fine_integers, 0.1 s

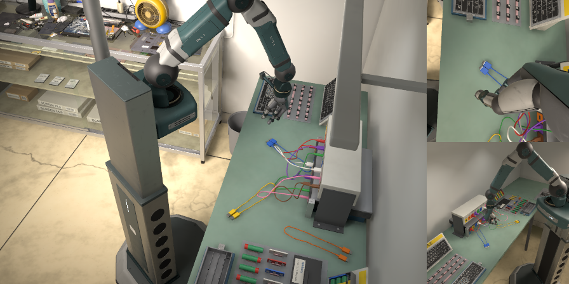R 427 -176 197, -60 6 -80, 79 -8 -60, 0, tips 46 45 119, 18 57 125, 5 40 64. Base. Camera -527 -981 1255, 46 56 -69, 77 -63 0
42726,-17649,19678,-19337,-17408,5821,0,4593,4487,11927,1812,5728,12538,547,4023,6395,0,0,0

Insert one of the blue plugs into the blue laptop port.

42940,-14634,19375,-21428,-14040,4698,0,4589,4480,11927,1818,5701,12543,558,4065,6370,-3,-1,0
